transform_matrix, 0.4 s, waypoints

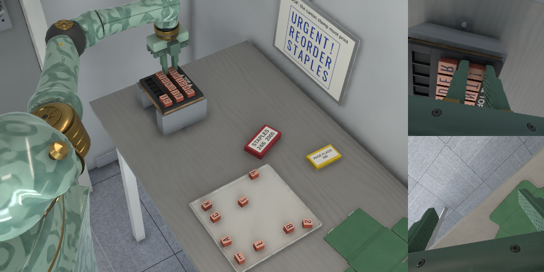R 468 -227 262, 0 0 -100, 0 100 0, 110. L 247 741 107, 1 -1 -100, 84 54 1, 21. Base. Camera 365 -373 1066, -1 66 -75, 100 2 0
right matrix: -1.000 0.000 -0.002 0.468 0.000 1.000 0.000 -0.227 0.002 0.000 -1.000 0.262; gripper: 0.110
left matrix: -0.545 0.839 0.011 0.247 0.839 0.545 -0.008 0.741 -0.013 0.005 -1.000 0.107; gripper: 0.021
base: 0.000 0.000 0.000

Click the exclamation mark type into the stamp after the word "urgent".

right matrix: -1.000 0.000 -0.001 0.467 0.000 1.000 0.000 -0.228 0.001 0.000 -1.000 0.262
left matrix: -0.542 0.840 0.012 0.246 0.840 0.542 -0.007 0.741 -0.012 0.006 -1.000 0.106; gripper: 0.036
